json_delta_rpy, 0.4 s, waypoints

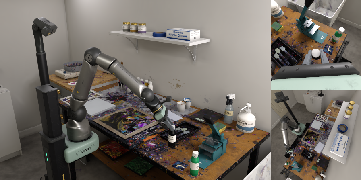R 322 -514 179, 37 -50 -78, -80 -59 0, 26. Base. Camera -625 -1269 836, 63 70 -35, 74 -68 -2

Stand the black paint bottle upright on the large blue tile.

{"arm": {"position": {"x": -33.7, "y": -74.9, "z": -19.0}, "rotation": {"roll": -0.1, "pitch": -0.1, "yaw": 0.0}, "grip": 0.00}}
